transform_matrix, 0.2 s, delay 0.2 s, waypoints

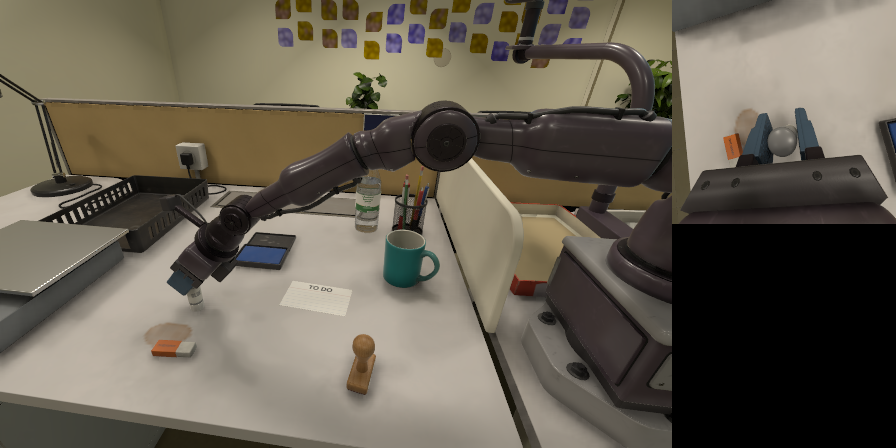R 691 -39 68, 66 -4 -75, -6 -100 0, 29. Camera 374 376 415, 11 -88 -46, -99 -13 1
matrix: 0.745 -0.058 0.665 0.691 -0.046 -0.998 -0.036 -0.039 0.666 -0.003 -0.746 0.068; gripper: 0.029

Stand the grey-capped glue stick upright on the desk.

matrix: 0.744 -0.059 0.666 0.691 -0.046 -0.998 -0.036 -0.039 0.667 -0.004 -0.745 0.068; gripper: 0.015
